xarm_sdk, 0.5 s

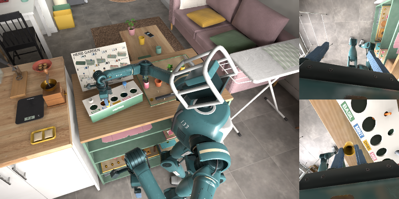R 528 -298 194, -2 0 -100, 9 -100 0, 31. L 340 250 295, 0 0 -100, 0 -100 0, 110. Base. Camera 300 579 1174, -3 -66 -75, -100 7 -2
right.set_servo_cartesian([527.9, -297.9, 194.3, -179.8, 1.1, 5.2])
right.set_gripper_position(236)
left.set_servo_cartesian([339.6, 249.9, 295.0, -179.9, 0.0, 0.0])
left.set_gripper_position(850)
base.move(0.0, 0.0, 0.0)

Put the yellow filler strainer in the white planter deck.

right.set_servo_cartesian([616.3, -236.3, 173.6, -179.4, 0.4, 7.8])
right.set_gripper_position(3)
left.set_servo_cartesian([339.4, 249.9, 295.3, -180.0, 0.0, 0.0])
base.move(0.1, 0.0, 0.0)
